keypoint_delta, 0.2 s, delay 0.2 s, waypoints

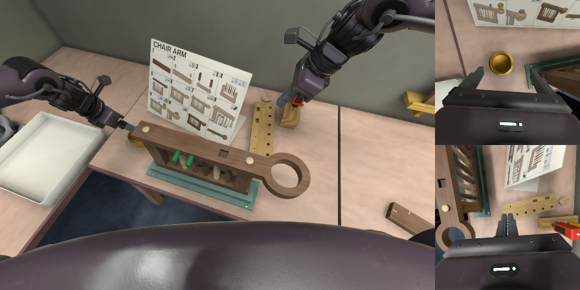R 177 367 361, -32 94 11, 33 0 94, 2. L -329 522 402, 24 93 28, 82 -4 -57, 104. Base. Camera 684, 0 86 51, 100 0 0

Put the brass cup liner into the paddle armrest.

R500499499498500496501500505 L491549512496503505500493511 B500500500
